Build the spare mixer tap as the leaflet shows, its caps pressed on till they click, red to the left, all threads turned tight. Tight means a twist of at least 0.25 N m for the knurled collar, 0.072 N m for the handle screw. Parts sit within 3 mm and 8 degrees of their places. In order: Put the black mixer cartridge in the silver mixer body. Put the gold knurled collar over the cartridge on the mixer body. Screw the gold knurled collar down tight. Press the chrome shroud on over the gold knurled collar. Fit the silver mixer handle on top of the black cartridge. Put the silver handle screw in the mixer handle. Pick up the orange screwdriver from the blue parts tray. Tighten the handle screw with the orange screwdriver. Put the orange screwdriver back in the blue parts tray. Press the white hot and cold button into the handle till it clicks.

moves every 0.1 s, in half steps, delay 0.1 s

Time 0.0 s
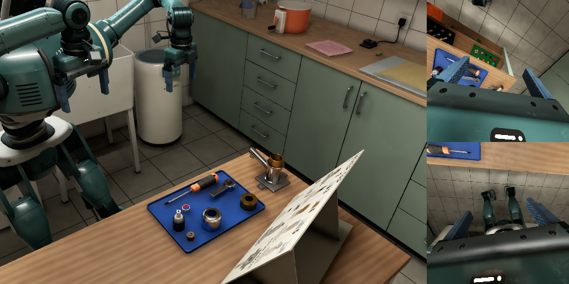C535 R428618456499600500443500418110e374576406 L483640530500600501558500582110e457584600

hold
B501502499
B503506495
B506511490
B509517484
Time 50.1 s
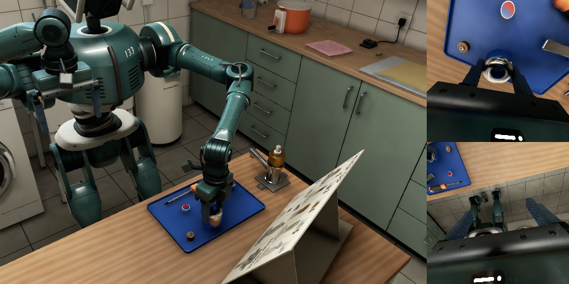C535 R427618431500600501421500438110e358588418 L511691438500600500563500578056e530619511

L558412557e540450569
L566424567
L571438573
L575446575
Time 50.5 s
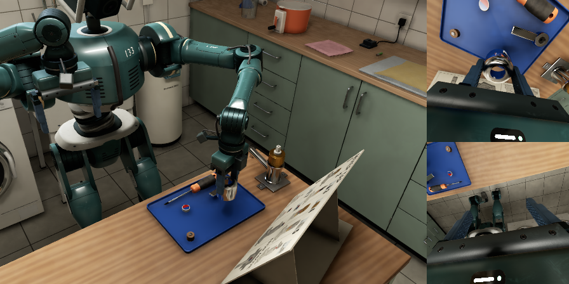C535 R427618431500600501421500438110e358588418 L524674451500600500563500578056e538610527

L581454579500502500500
L582460581
L583466582
L583472582e510492581
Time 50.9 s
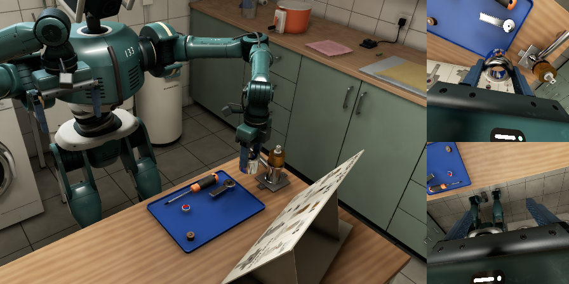C535 R427618431500600501421500438110e358588418 L541664468500600499564501577056e543608546

L583480582e505494577
L579488578
L564496563
L543500542
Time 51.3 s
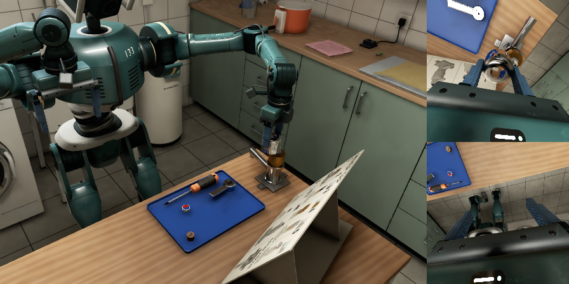C535 R427618431500600501421500438110e358588418 L558661485499600500563501577056e544609560

L523500522
hold
hold
hold
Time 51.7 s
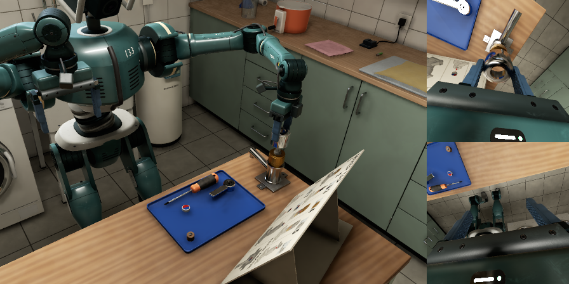C535 R427618431500600501421500438110e358588418 L562661489499600500563500577056e544609562

L500500500499500498500
L500504500
L500522500
L500544500
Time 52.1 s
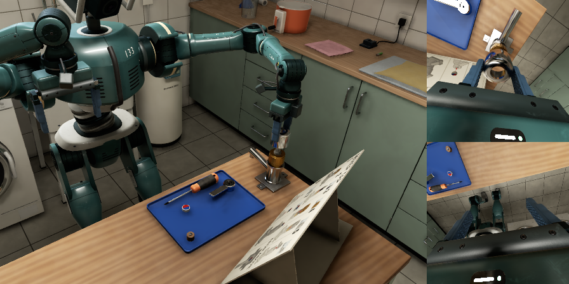C535 R427618431500600501421500438110e358588418 L562662489500600500564500577056e544610562

L500554500
L500554500500498500500
L500554500
L500552500
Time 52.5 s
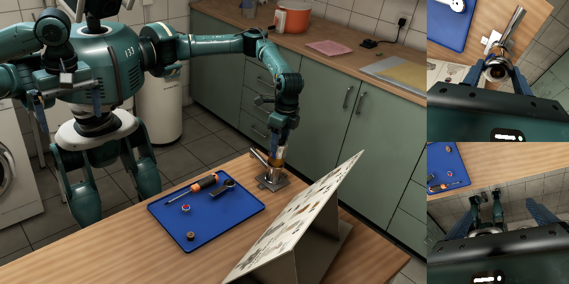C535 R427618431500600501421500438110e358588418 L562674489500600500563500578056e544614562

L500540500
L502526499
L500514500
hold
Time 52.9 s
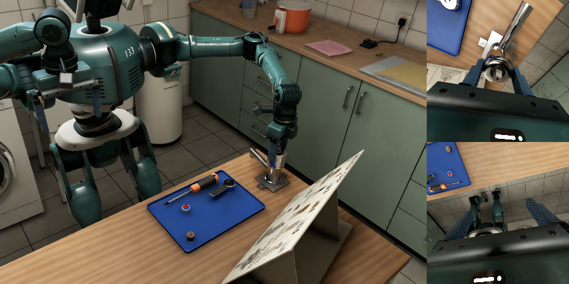C535 R427618431500600501421500438110e358588418 L562680489500600500563500578056e545616562

L500504500
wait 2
L500510500
L500514500
L500520500
L500526500
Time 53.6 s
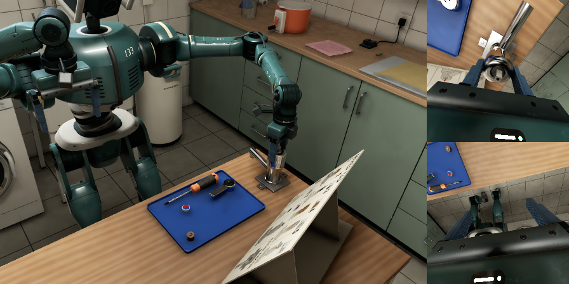C535 R427618431500600501421500438110e358588418 L562680489500600499563500578056e545616562

L500530500
L500532500
hold
hold
L500522500
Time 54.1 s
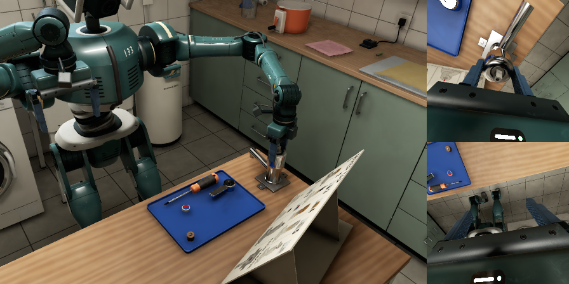C535 R427618431500600501421500438110e358588418 L562680489501600500563500578056e545616562

L500512500e499494503
L500504500
L500498500
hold
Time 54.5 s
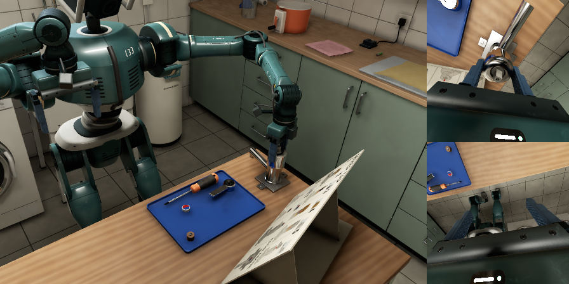C535 R427618431500600501421500438110e358588418 L562680489500600500563500578056e545615562

hold
hold
L500498500501502502516
hold
L500498500500500500500
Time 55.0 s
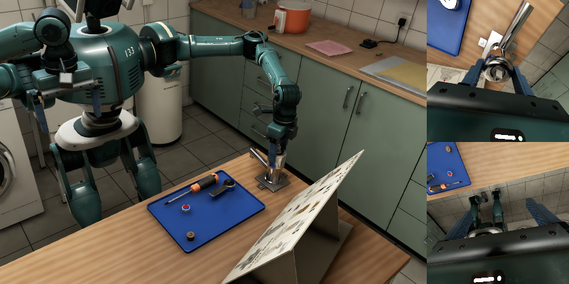C535 R427618431500600501421500438110e358588418 L562680489500600500563500577067e545615562

hold
hold
hold
L500476500
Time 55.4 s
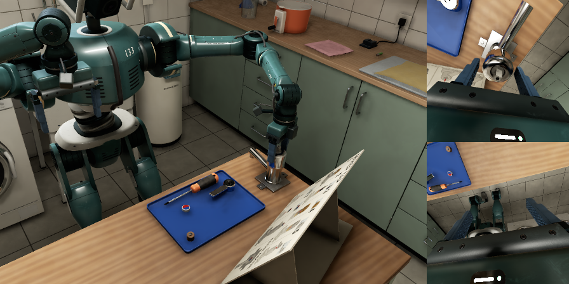C535 R427618431500600501421500438110e358588418 L562680489500600500563500578072e545615562

L497452499
L490450499500494500500
L484468495501482502497
L477488492501452502500
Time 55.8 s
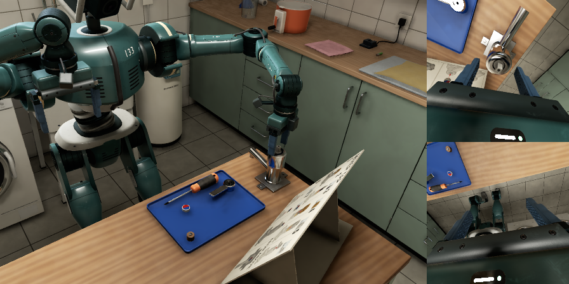C535 R427618431500600501421500438110e358588418 L560671488500600500558500581069e544612562

L469502489501422502500
L467512489501402502500
L466518487501394502496e500496491
L466520487501390502500
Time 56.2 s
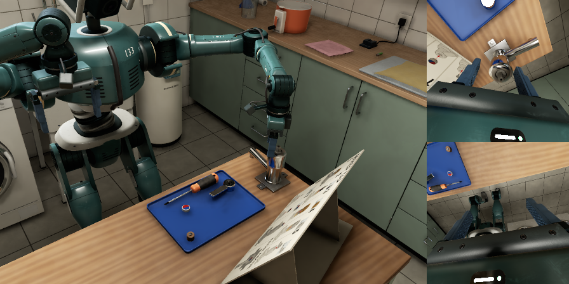C535 R427618431500600501421500438110e358588418 L553673486500600500496500600065e544612561

L467522489501388502500
L467524489501388502500
L467524489499388503496
L467524490499388503500e501502488
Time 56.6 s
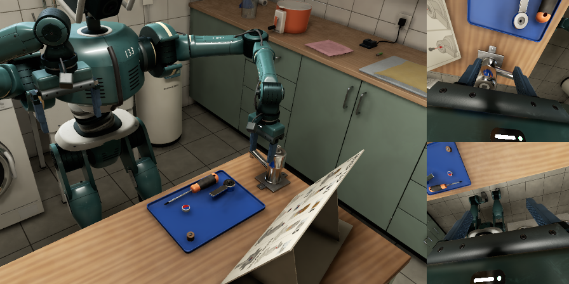C535 R427618431500600501421500438110e358588418 L546678483500600500425500566061e545613558

L469524489501388502497e500496487
L469524489501388502500
L469526489501388502500
L470526491501388502500
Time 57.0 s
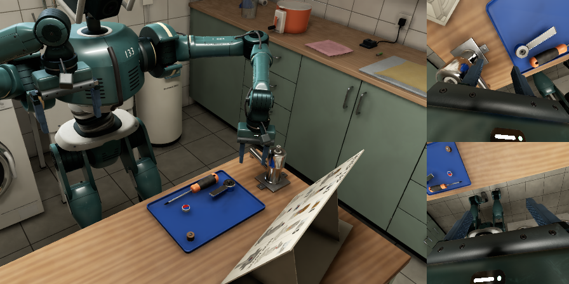C535 R427618431500600501421500438110e358589418 L540683481500600500401500490058e545613555

L471526488501388502496
L469528489501388502500
L469528489501388502500e499502482
L472528490501388502500
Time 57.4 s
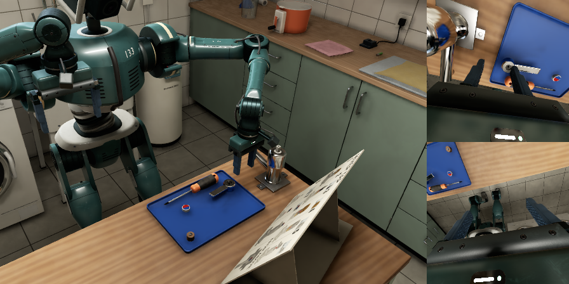C535 R427618431500600501421500438110e358588418 L533689479500600500440500420054e545615552

L472528490501388502500
L473530492501390502500
L475526491501396502500
L480522493501416502500
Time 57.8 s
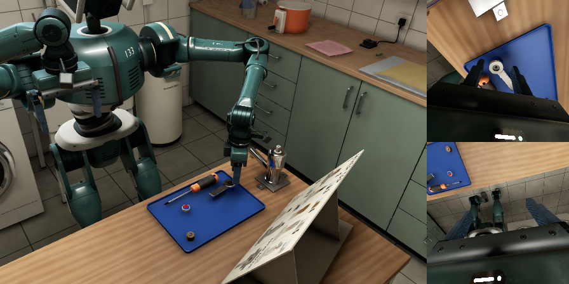C535 R427618431500600501421500438110e358588418 L527695477500600500515500401054e544618548

L485516494500442500500e499502489
L494508497500470500500e499494494
L497502499500488500500e500496500
L500500500
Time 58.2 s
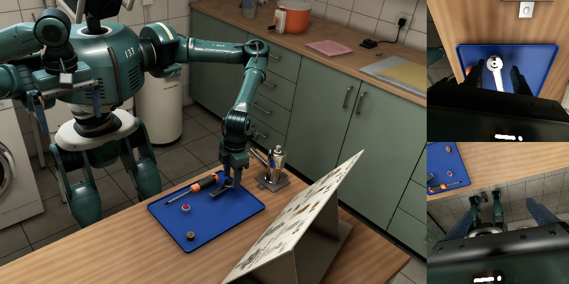C535 R427618431500600501421500439110e358589418 L525697476500600500541500409054e544618546

hold
hold
hold
L497512506
L494524510500498500500
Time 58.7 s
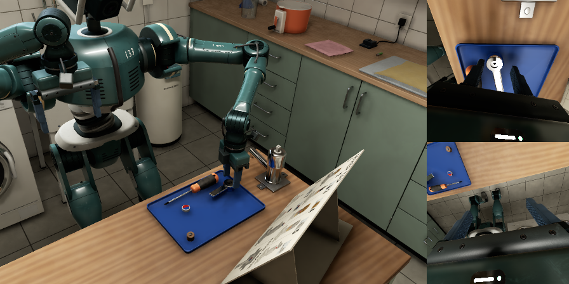C535 R427618431500600501421500438110e358589418 L525698477500600500541500409054e544618546

L496528509
L497524504
L498514501
hold
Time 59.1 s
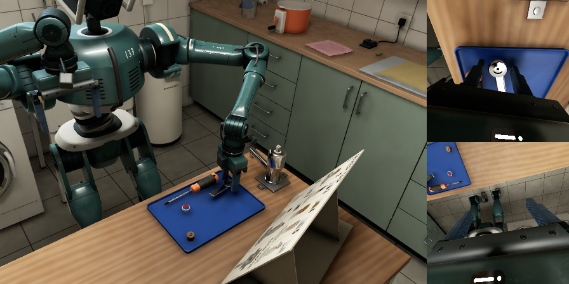C535 R427618431500600501421500438110e358589418 L525703478500600500542500409054e544620546

L500500500
L500500500500500500460
L500500500500500500460
L500500500500500500460
L500500500500500500460
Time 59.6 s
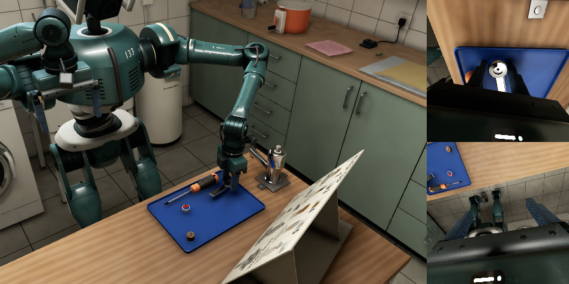C535 R427618431500600501421500438110e358589418 L524703478500600500542500409037e544620546

hold
hold
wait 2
L502474499500508500500
L504444500500522500500
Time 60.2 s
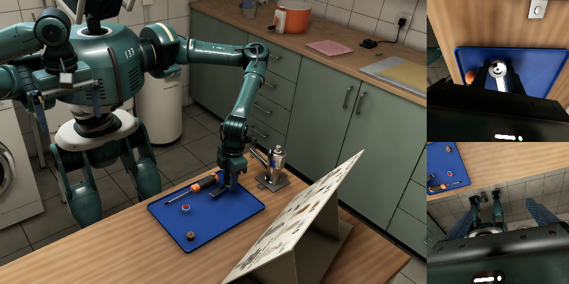C535 R427618431500600501421500438110e358589418 L525701478500600500540500408036e544620546

L514414504500554500500
L525398509499586498500
L543394513499602498500e500460538
L560402518499608498500e498464535
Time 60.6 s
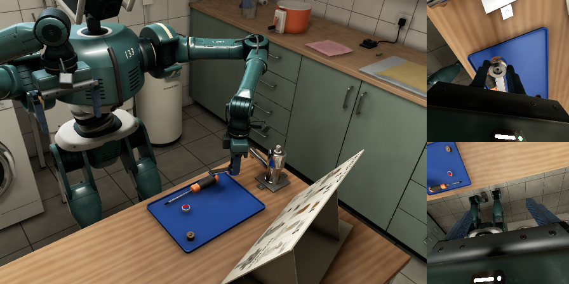C535 R427618431500600501421500438110e358589418 L530681480500600500487500401036e544612553

L576420523499606498500e499478539
L587434526499604498500e498488535
L595450528499602498500e498494530
L598466529499600498500e499496519
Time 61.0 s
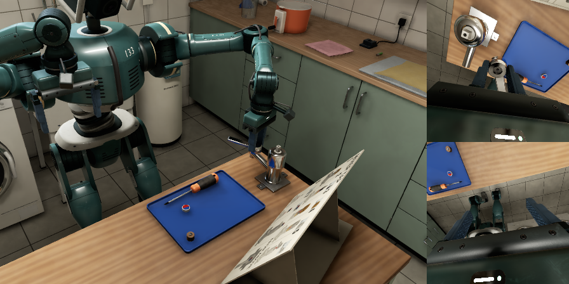C535 R427618431500600501421500438110e358588418 L548666485500600499422499437036e544609560

L583484523501582497500
L559496516501560497500
L532502508499532498500
L511502503499512498500
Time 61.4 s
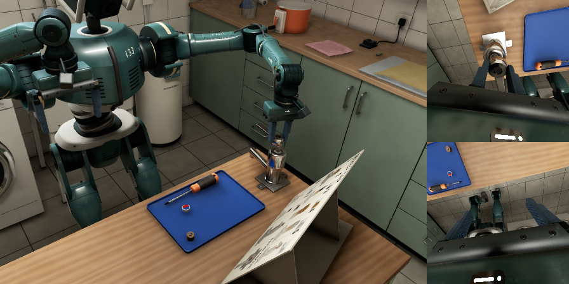C535 R427618431500600501421500438110e358588418 L561664488500600500402500478036e544609562

hold
L500500500
hold
hold
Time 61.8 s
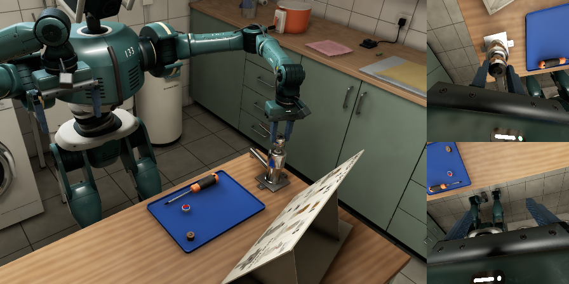C535 R427618431500600501421500438110e358588418 L562664489500600500402500479036e544609562

L500510500500496500500
L499522498501494502500
L500528500
L500524500500498500500
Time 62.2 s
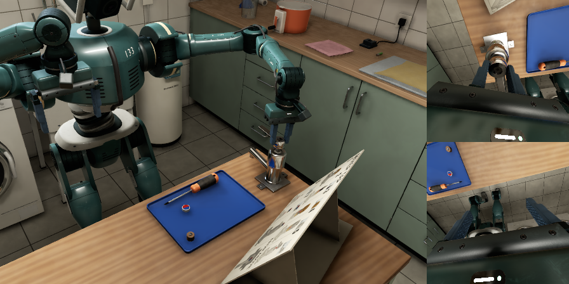C535 R427618431500600501421500438110e358588418 L562667488500600500403500476036e544610562

L500528500
L500534500
L501536502
hold
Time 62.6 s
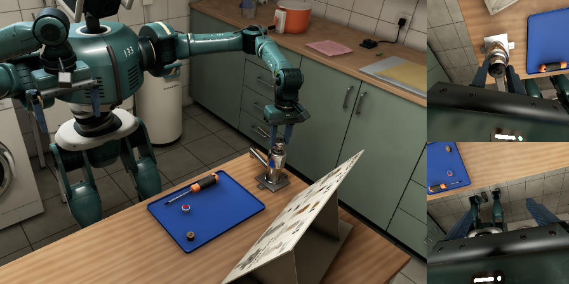C535 R427618431500600501421500438110e358588418 L562668488502600499403501476036e544611562

hold
L502516504
L502502504
L500498504
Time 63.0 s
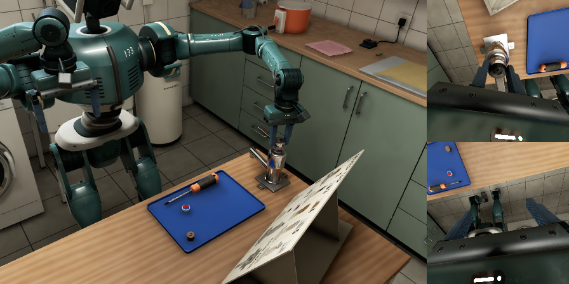C535 R427618431500600501421500439110e358589418 L562668488501600500403500476036e544611562

hold
L499498503
L498504501
L500508500
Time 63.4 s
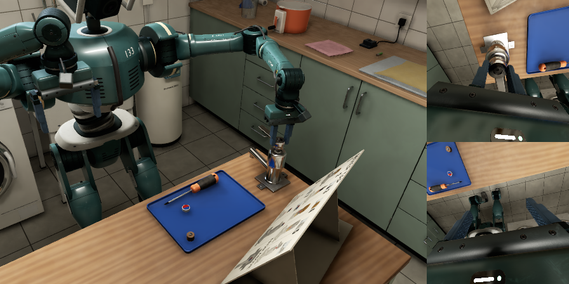C535 R427618431500600501421500438110e358588418 L562668488500600499403500476036e544611562

L499510503
L499508503
hold
hold
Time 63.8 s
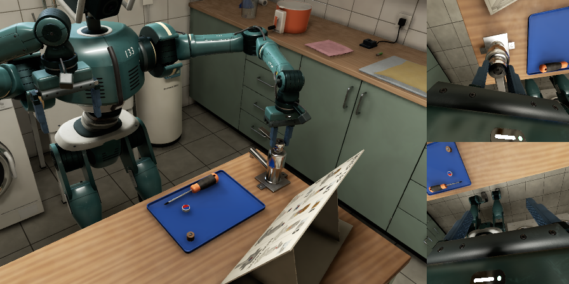C535 R427618431500600501421500438110e358588418 L562669488500600499403500476036e544611562

L499512503
L499520503
L499516503
hold
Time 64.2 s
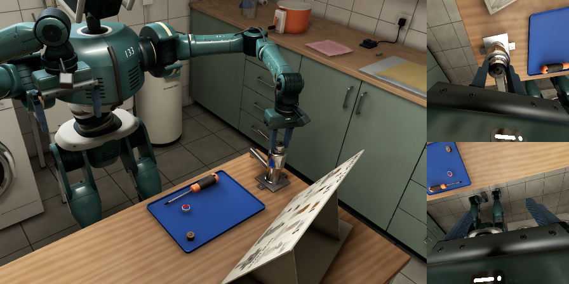C535 R427618431500600501421500438110e358588418 L562671488500600499403500476036e544612562

hold
L499502503501500502517
hold
L499502503502500499500
hold
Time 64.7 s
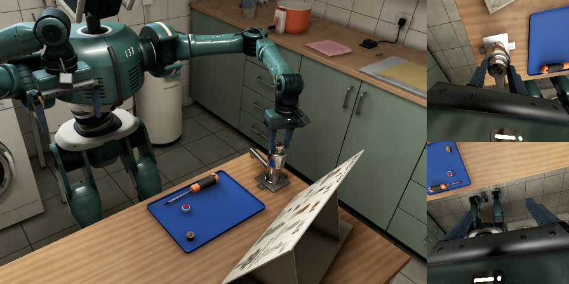C535 R427618431500600501421500438110e358588418 L562672489500600500403500476050e544612562

L499500498
hold
hold
hold
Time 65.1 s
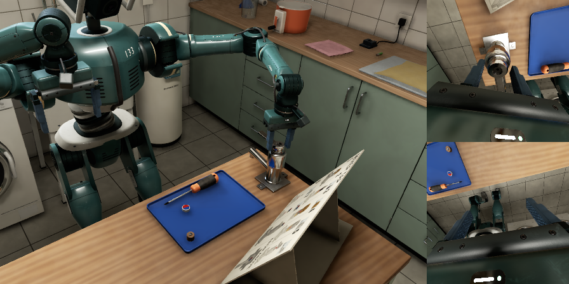C535 R427618431500600501421500438110e358588418 L562672489500600500403500476053e544612562

L500480500
L496462497
L482464484
L464482467501500502493
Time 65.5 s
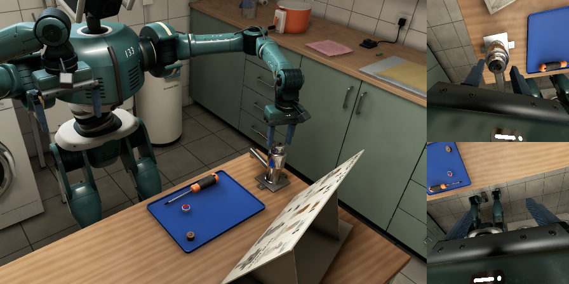C535 R427618431500600501421500438110e358588418 L560666487501600500403501476053e544610561

L444502444e499486455
L429518427500500500490
L421528422
L416534420500500500494
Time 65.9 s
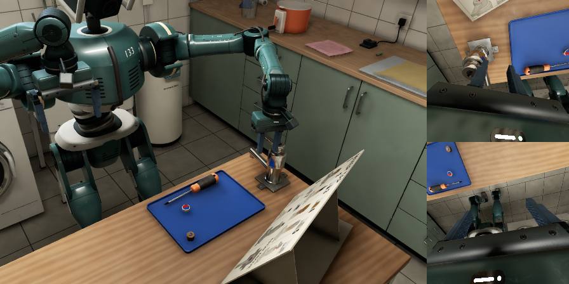C535 R427618431500600501421500438110e358588418 L547669474501600500403501476039e544609549

L419536421
L421538422498500501494
L421540422
L420542423501500502494
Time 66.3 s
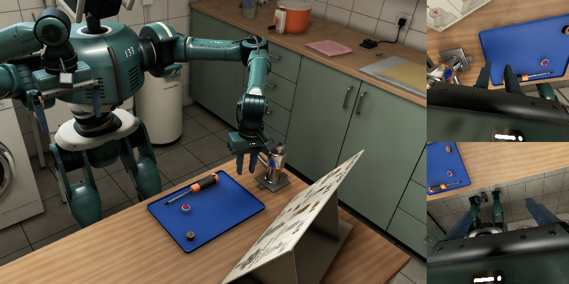C535 R427618431500600501421500438110e358588418 L529677457500600500403500476027e540612531

L422544424
L422546424500500500495
L422546424e449520418
L423548426
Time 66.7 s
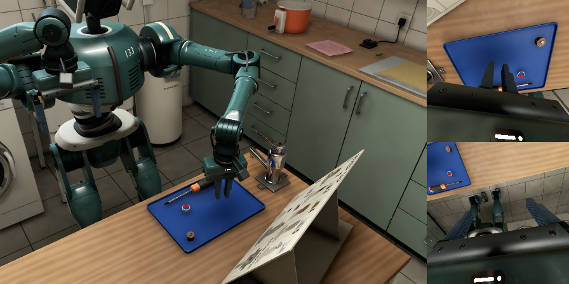C535 R427618431500600501421500438110e358589418 L513687441500600501403500476016e531617512

L426548426
L429546432
L445538448
L462528464
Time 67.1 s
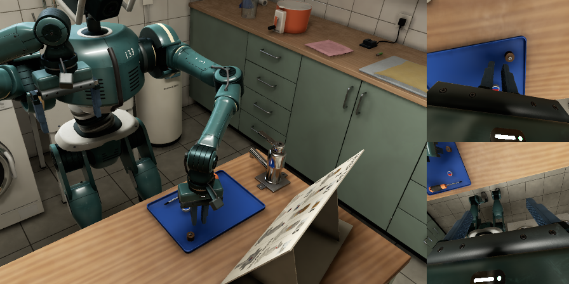C535 R427618431500600501421500438110e358589418 L498696427500600501403500476016e517624497

L483514482
hold
L502500499
hold
hold
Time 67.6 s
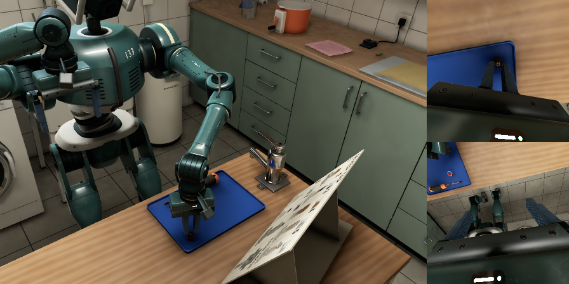C535 R427618431500600501421500438110e358589418 L496698424500600500403500476016e514625495

hold
L501508502
L501516502
L500518500
L497516499
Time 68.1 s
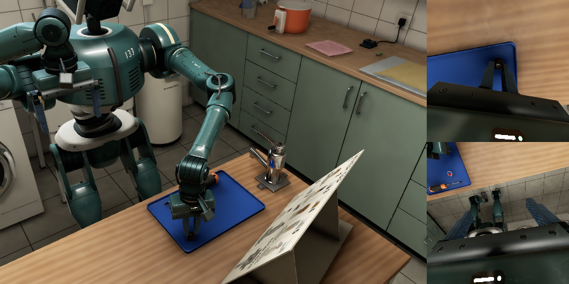C535 R427618431500600501421500438110e358589418 L496700424500600500403500476016e514626495

L498510501
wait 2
L500502500
L500500500501498502484
hold
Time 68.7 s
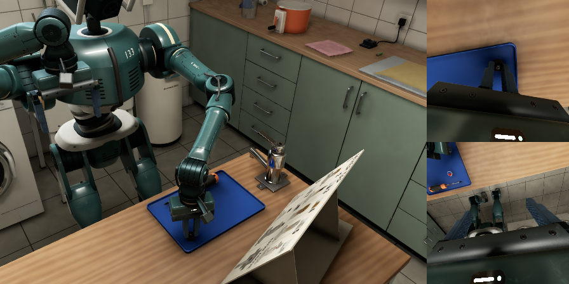C535 R427618431500600501421500438110e358589418 L496701424500600500403500476016e514627495

L500500500500500500500
hold
hold
hold
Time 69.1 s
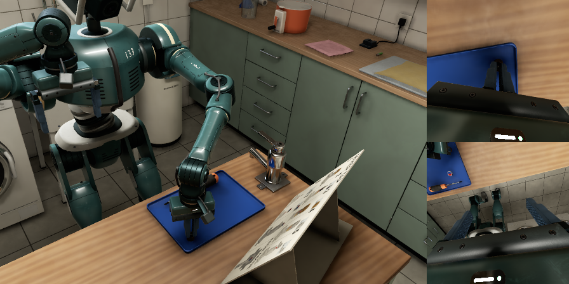C535 R427618431500600501421500438110e358589418 L496701424500600500403500476008e514627495

L500474500
L502446504
L517424518
L534416534
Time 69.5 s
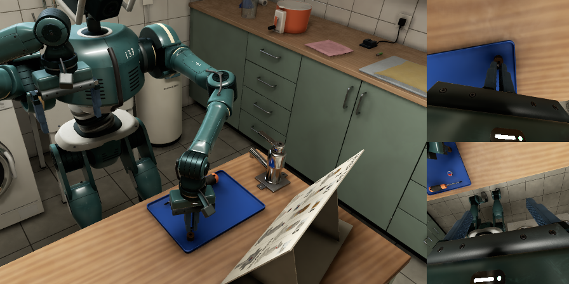C535 R427618431500600501421500438110e358589418 L497692426500600500403500476008e517621497

L552418549
L563430561
L571442568
L576450573
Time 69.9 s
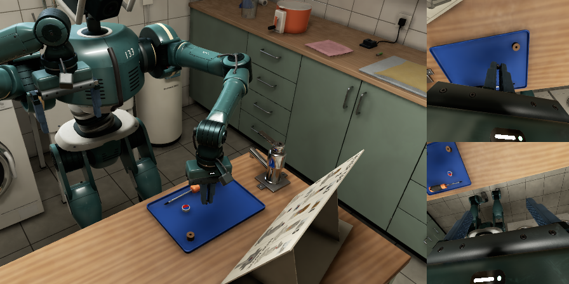C535 R427618431500600501421500438110e358589418 L510676438500600500403500475008e529612511

L577460574
L578466576500500500500e544478585
L580468577e538480586
L579472578
